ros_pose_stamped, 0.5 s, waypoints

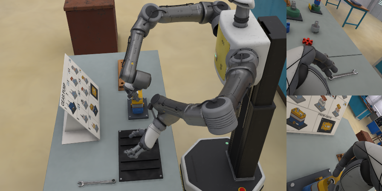R 568 40 119, -16 -14 -98, 61 -79 1, 6, tips 17 35 122, 18 67 124, 7 47 80, -11 44 71. L 596 383 157, 76 -27 -59, -18 -96 21, 68, tips 12 -9 134, 26 -93 135, 7 -93 135, -11 -44 71. Base. Camera 555 1336 1279, -2 -75 -66, -100 6 -3
right_pose: {position: {x: 0.5677, y: 0.0399, z: 0.1191}, orientation: {x: 0.941, y: 0.320, z: -0.100, w: 0.041}}
right_gripper: {position: 0.0060}
right_thumb: {thumb_x: 0.0171, thumb_y: 0.0349, thumb_z: 0.1222}
right_index: {index_x: 0.0182, index_y: 0.0672, index_z: 0.1237}
right_middle: {middle_x: 0.0067, middle_y: 0.0469, middle_z: 0.0795}
right_ring: {ring_x: -0.0106, ring_y: 0.0436, ring_z: 0.0708}
left_pose: {position: {x: 0.5958, y: 0.3834, z: 0.1569}, orientation: {x: 0.890, y: -0.038, z: 0.435, w: 0.134}}
left_gripper: {position: 0.0677}
left_thumb: {thumb_x: 0.0117, thumb_y: -0.0087, thumb_z: 0.1339}
left_index: {index_x: 0.0258, index_y: -0.0925, index_z: 0.1355}
left_middle: {middle_x: 0.0073, middle_y: -0.0926, middle_z: 0.1351}
left_ring: {ring_x: -0.0107, ring_y: -0.0436, ring_z: 0.0712}
base: {forward: 0.0000, left: 0.0000, turn_left: 0.000}

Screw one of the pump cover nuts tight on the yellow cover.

right_pose: {position: {x: 0.5673, y: 0.0395, z: 0.1160}, orientation: {x: 0.615, y: 0.781, z: -0.058, w: 0.085}}
right_gripper: {position: 0.0002}
right_thumb: {thumb_x: 0.0181, thumb_y: 0.0399, thumb_z: 0.1222}
right_index: {index_x: 0.0192, index_y: 0.0622, index_z: 0.1238}
right_middle: {middle_x: 0.0066, middle_y: 0.0472, middle_z: 0.0797}
right_ring: {ring_x: -0.0106, ring_y: 0.0436, ring_z: 0.0701}
left_pose: {position: {x: 0.5961, y: 0.3828, z: 0.1570}, orientation: {x: 0.890, y: -0.038, z: 0.435, w: 0.134}}
left_gripper: {position: 0.0680}
left_thumb: {thumb_x: 0.0115, thumb_y: -0.0082, thumb_z: 0.1338}
left_index: {index_x: 0.0257, index_y: -0.0926, index_z: 0.1355}
left_middle: {middle_x: 0.0072, middle_y: -0.0934, middle_z: 0.1351}
left_ring: {ring_x: -0.0108, ring_y: -0.0432, ring_z: 0.0706}
